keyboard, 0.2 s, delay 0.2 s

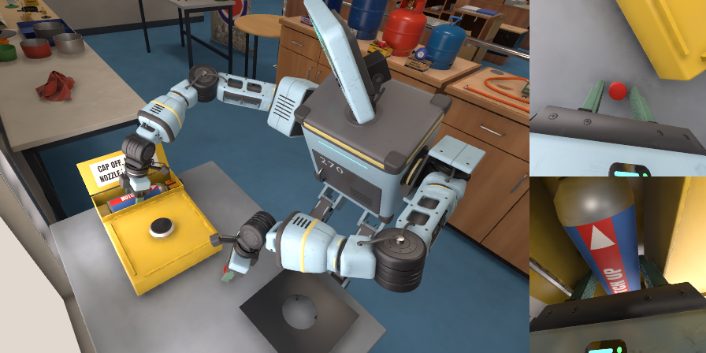R -375 747 686, -22 96 -17, 61 0 -79, 70. L -44 770 472, -35 93 4, 14 1 99, 46. Base. Camera 792, 5 66 75, 100 -8 0

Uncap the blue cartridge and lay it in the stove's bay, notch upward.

R> a1 r30 w1 L> d1 r13 w1
